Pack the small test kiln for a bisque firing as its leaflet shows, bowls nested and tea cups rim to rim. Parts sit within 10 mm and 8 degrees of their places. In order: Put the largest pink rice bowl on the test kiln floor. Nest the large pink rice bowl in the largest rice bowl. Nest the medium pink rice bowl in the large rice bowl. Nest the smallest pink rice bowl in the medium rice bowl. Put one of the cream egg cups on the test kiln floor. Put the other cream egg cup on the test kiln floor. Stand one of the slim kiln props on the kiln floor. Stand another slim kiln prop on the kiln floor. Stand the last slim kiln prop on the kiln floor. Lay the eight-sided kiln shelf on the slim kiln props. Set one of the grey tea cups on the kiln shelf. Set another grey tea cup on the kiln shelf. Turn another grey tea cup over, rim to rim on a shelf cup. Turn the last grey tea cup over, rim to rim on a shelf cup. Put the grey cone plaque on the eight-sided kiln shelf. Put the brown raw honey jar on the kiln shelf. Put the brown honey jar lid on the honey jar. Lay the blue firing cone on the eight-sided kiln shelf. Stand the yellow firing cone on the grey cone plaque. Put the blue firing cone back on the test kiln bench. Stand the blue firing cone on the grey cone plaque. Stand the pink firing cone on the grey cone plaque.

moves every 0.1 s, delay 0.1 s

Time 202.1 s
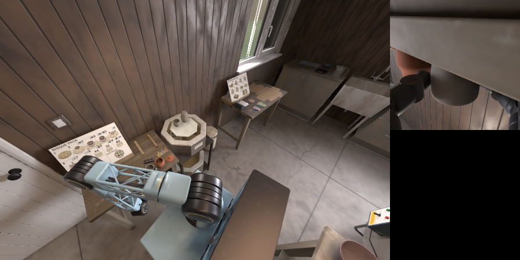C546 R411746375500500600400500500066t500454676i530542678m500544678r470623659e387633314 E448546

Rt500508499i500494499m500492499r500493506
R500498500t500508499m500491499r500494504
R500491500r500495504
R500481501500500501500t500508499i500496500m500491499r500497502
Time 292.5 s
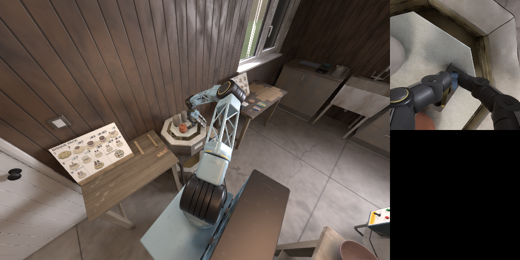C546 R499723492506599516594500465006t500484675i530616664m500513678r470615664e549590401 E448546

hold
hold
hold
Rt500501500m500499500
Rt500499500m500499500
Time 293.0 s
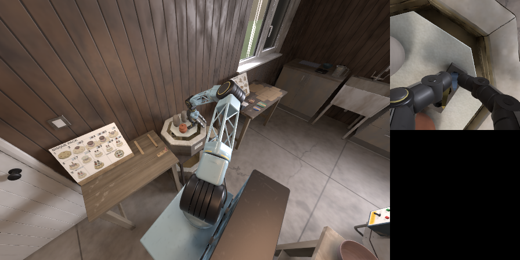C546 R499723492506599516594500465006t500484675i530616664m500513678r470615664e548590401 E448546

Rm500501500
Rt500499500
Rt500499500m500502500
Rt500498500
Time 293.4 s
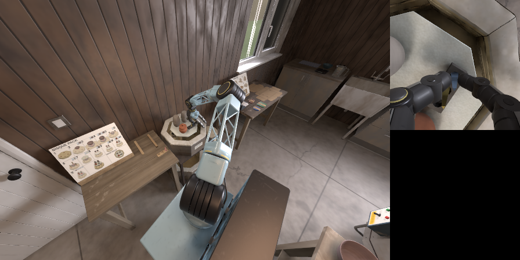C546 R499723492506599516594500465008t500483676i530616664m500514678r470615664e548590401 E448546

Rt500496500i500501499m500505500r500501499
Ri500505496r500505496
Ri500507495r500507495
Ri500507495
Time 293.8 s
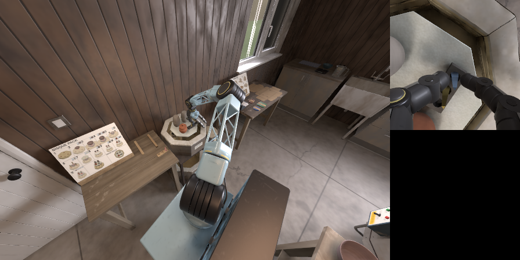C546 R499723492506599516594500465016t500479676i530618662m500518678r470618662e548590401 E448546

R500492499t500499500i500504497r500505496
R500478499
R496463496500502500500i500501499
R490452489500505500500
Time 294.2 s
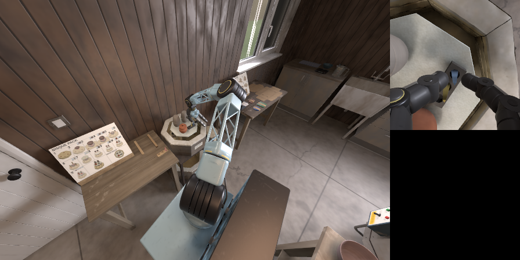C546 R499718492506599516594500465018t500478676i530624658m500519678r470624657e549588400 E448546

R480453480500509500500
R470460472500513500500
R462474464499516500500
R459486460499518500500i500502498
